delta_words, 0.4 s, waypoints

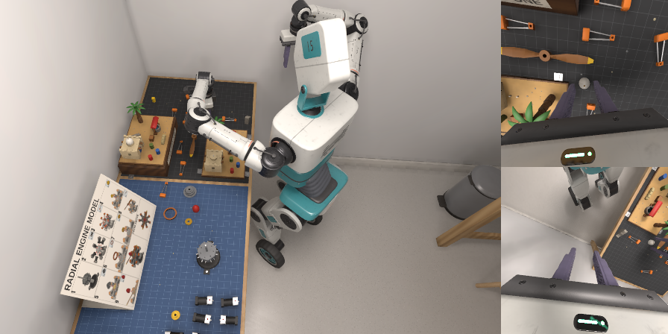R 228 1005 1182, -1 100 0, -97 -1 -23, 43. L -160 1270 1074, 0 100 1, -22 -1 98, 46. Base. Camera 1314, 4 85 53, 100 -4 0

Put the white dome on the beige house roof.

R right 0 L left 1 down 29
